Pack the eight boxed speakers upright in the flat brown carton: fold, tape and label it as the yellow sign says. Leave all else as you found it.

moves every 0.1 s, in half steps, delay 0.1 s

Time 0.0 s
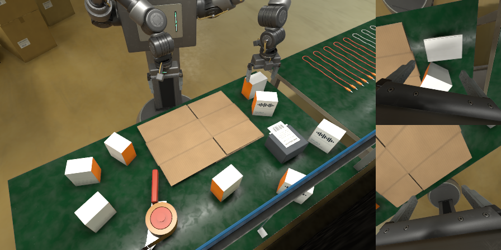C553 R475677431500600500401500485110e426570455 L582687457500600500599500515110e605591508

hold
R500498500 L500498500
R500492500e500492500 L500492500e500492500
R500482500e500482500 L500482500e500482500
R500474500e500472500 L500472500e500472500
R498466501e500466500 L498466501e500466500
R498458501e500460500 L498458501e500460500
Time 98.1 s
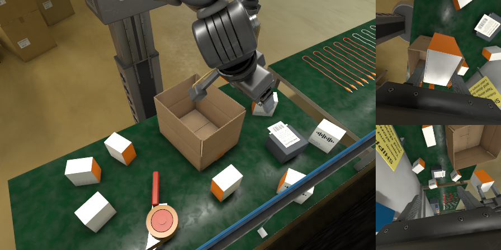C553 R534596340540586531439500579090e452531360 L533622416483597485562498422059e590539465

L442408430
L442408430498498501500
L440406429498496501500
L441408431
L438408430498498501500e428438460
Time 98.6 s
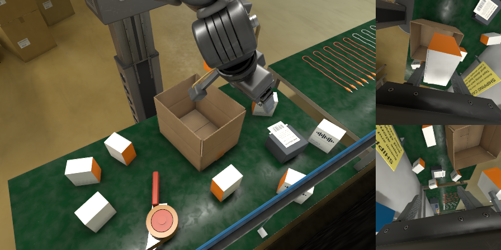C553 R534595340540586531439500579090e452531360 L519599398483597484565499424059e575524452

L439408432498498504500e427440465
L442410437e428446472
L450422446498500504500e436458476
L464444461498502504500e456474485
L477464474497502507500e477486493
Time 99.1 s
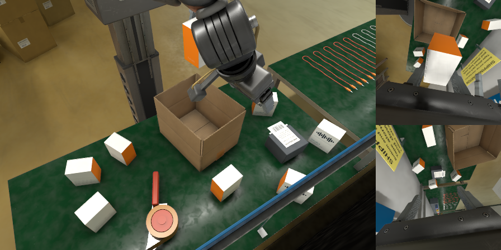C553 R534595340540586531439500579090e452531360 L506579384481597483565500424059e558512445

L491484489
hold
hold
hold
hold
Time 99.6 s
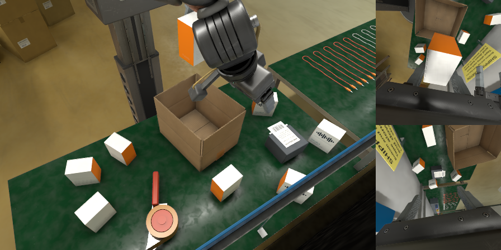C553 R534595340540586531439500579090e452531360 L505577382479596482565500424059e557511445

hold
hold
R501506502 L501504502
R501514502e500514500 L501514502e501514502
R500526500e500528500 L501526502e500528500
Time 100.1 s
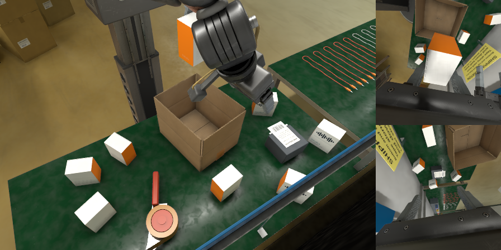C553 R534597341540586531439500579090e452532360 L504578382479596482565500424059e557512444

R499536498e500538500 L500538500e498538501
R500546500e499544498 L499544498e500544500
R498556501e499550498 L498554501e503550498
R498554501e499550498 L499554503e503552498
R500548500e500548500 L501548502e502548499
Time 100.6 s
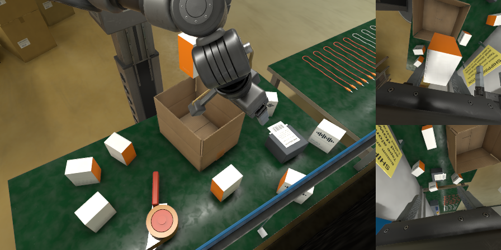C553 R534609340540586531439500579090e452544360 L504590382479596482565500424059e558524444

R501544502e500544500 L500542500e500544500
R501540502e500542500 L500538500e498540501
R498540501e500542500 L498540501e498542501
R498544501e500546500 L498544501e501544502
R500544500e500544500 L498544501e500544500
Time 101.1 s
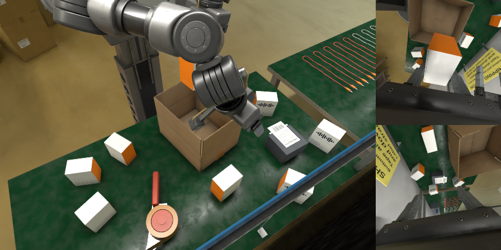C553 R534620341540586531439500579090e452555360 L504601382479596482565500424059e558535444

R500544500e500544500 L501544502e500544500
R500542500e500544500 L501542502e501544502
R499544503e500546500 L501542502e501544502
R500544500e500544500 L500542500e500544500
R500542500e500542500 L500540500e498542501
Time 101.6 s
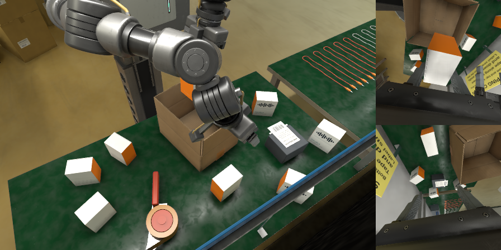C553 R534631341540586531439500579090e452566360 L504613382479596482565500424059e558546444

R500544500e500544500 L500544500e500544500
R498544501e500544500 L498544501e500544500
R498544501e500546500 L498544501e500544500
R500540500e500542500 L500540500e498542501
R500542500e500544500 L500542500e500544500
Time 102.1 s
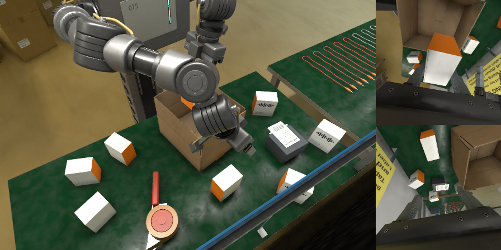C553 R534642340540586531439500579090e452577360 L504624382479596482565500424059e558557444

R500542500e500544500 L501542502e500542500
R501538502e501540502 L498536501e499538503
R501530502e500534504 L500526500e496532505
R498516501e499522503 L498516501e498522504
L499506503
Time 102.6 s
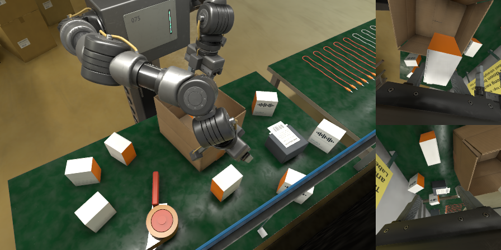C553 R534650340540586531439500579090e452586360 L504632382479596482565500424059e557566445

hold
hold
hold
R500496500 L499506498498500501500
L499512498497500502500
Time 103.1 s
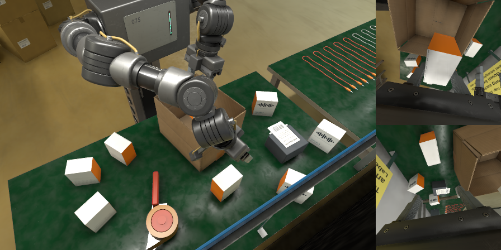C553 R534650340540586531439500579090e452586360 L504632382478596482565500424059e557566445

R501512502 L497516499498500501500
R501542502 L500518500502500499500
R502578499 L500512500
R500604496
R499618498
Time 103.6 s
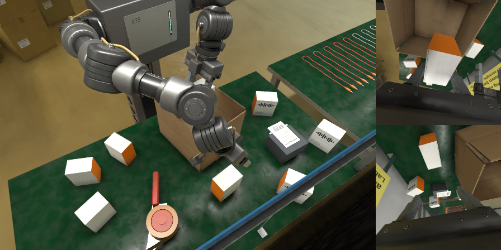C553 R534663340540586531439500579090e452593358 L504636382478596482565500424059e558568444

R500616500
R500600500
R500578500
R500550500
R500528500
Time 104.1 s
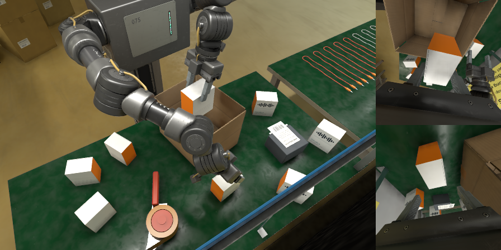C553 R534685340540586531439500579090e453608356 L504636382478596482565500424059e558568444

R500512500
hold
hold
L500500500
R500498500
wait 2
R500498500
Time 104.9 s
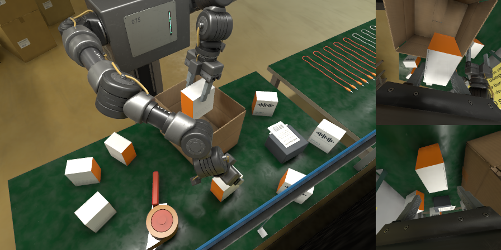C553 R535687340540586531439500579090e454609356 L504636382478596482565500424059e558568443

hold
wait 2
R500510500500500500492 L498516501
R500524500 L497538499
R502540499 L498574497500502500500
R502550496 L497600495
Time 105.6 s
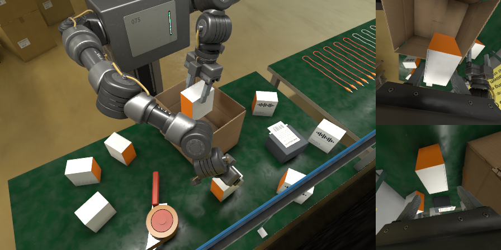C553 R535689340540586531439500579083e455611357 L504641382479596482564500424059e559573441

R503546498 L494618494500502500500
R502534499498498501474 L491618494500502500500e504572469
R500516500 L490608492e497564472
L490596492
L495588491
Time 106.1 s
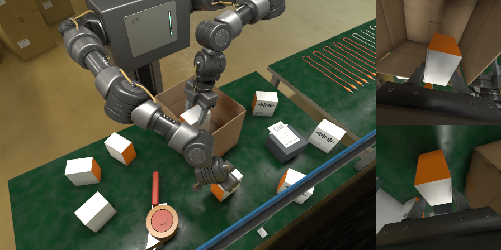C553 R535698339539587531438500579059e457617358 L502669380478596482563500422059e560591434

L500588493
L504584495
L502580496
L502564499
L500550500e496530493
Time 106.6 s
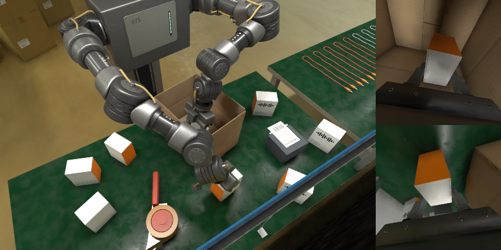C553 R535698339539587530438500579059e457616358 L502690378478596482563500422059e560605431

L500536500
L500530500500500500508
R500498500 L500520500
R500492500
R500480500
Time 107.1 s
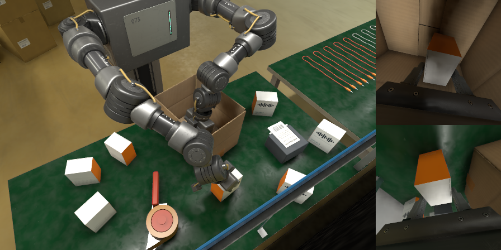C553 R535698339539587530438500579059e457616358 L502698378478596482563500422067e560609430

R499468503
R499456503
R502448503 L499496503
R507436507 L501490502
R511430514 L501480502
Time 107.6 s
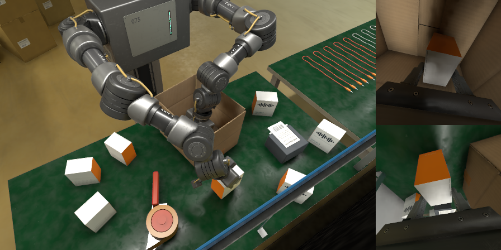C553 R535689340539587530438500579059e455609358 L502697378478596482563500422067e560609430

R514424519499500498500 L501454502
R515424524497498495500 L504426507
R514422527495494491500 L514402519
R509424530491492489500e471456492 L528394537502502499500e531420539
R506424532487492487500 L542398556503510498500e540416553
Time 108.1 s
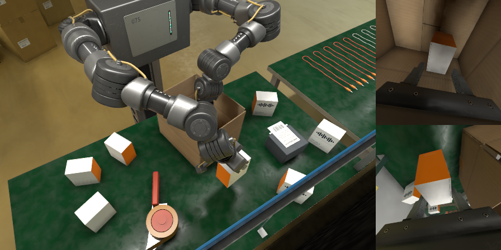C553 R539670345542586529437505577059e452596357 L504681381478596482563500422067e564596435

R499426533485490483500 L555410570507520496500
R495428534485488483500 L565422578509530492500
R489430535486488485500 L573428577511538491500
R485432537489490486500 L585436572513542490500
R480432540489490486500 L596446563513544490523
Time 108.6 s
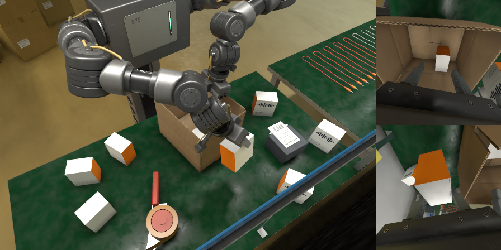C553 R538652353551583522432523570059e439585354 L519660398481598492545502411067e574579451

R477436543491492489500 L604466546509546492500e521458553
R475438546493494493500 L607484528507544493500e511460545
R474446549497496495500 L613504515504540495500e508468535
R473450555498496497500 L617518510502538499500e514488531
R473456559500498500500 L614532521498532504500e534512540
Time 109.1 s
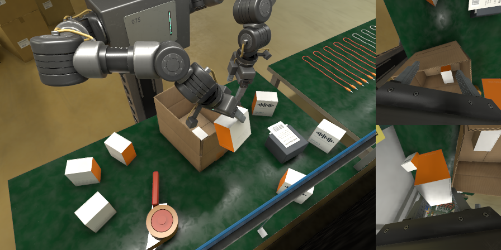C553 R532637365556580520431533564059e429576353 L546655406486599504510506401090e578571462

R476466567503502505500 L608542537495526508500e550532551
R481476573509506511500 L600546558495520510500e561540568
R482488577514508515500 L590546574495514510500
R485496578515510517500 L578546584496510512500
R483502574517512520500 L569550589497506511500
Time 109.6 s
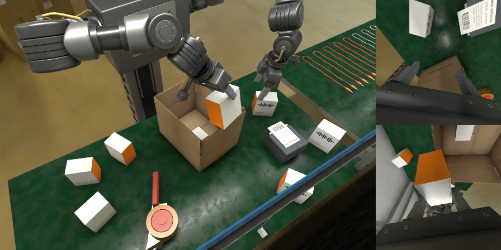C553 R527631382551583523431523569059e429571356 L571665419479598504491502400090e592580479

R488506564519512519500 L561558587499504510500
R491510550519510519500 L555570581499502506500
R495510538514508515500 L537578557499500503500
R496508528510506513500 L517576527e519556519
R497508521506504506500 L505558509e513550502
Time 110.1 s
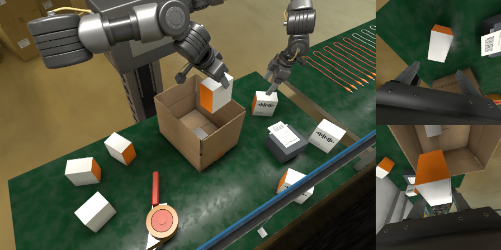C553 R524633396540586530436503577059e435571359 L584682437472596503488500401090e600593493

R497508514 L501536502e508538497
L499514498
R498500504500500500500
hold
hold
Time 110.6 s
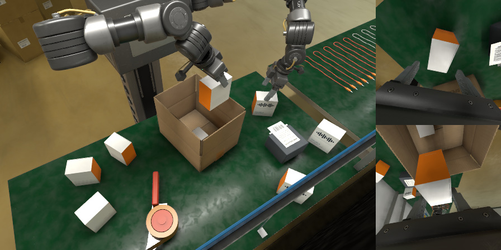C553 R524634398539586531437500578059e436572358 L584689437473596503488500401090e601598493

hold
hold
R500516500 L500508500500500500492
R500536500 L502520499
R503572501 L503538498
R504600500e521554485 L505546497
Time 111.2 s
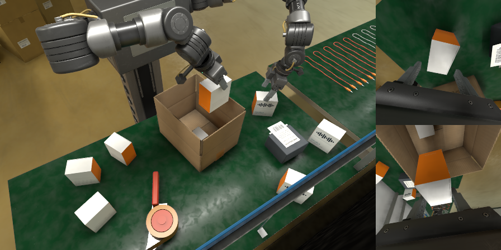C553 R524641398539586531437501578059e437576357 L584692437473596503488500401082e601600492

R506620501 L503544498
R508616505500498500500 L503530498500500500474
R510606508 L500514500
R511594507 L498504501
R508590502
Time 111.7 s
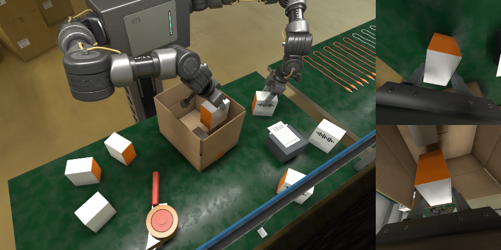C553 R527669399539587532436500577059e444593354 L585699437472596503488500401059e602604490

R505588497
R503584493
R502578496
R501564497
R500548500
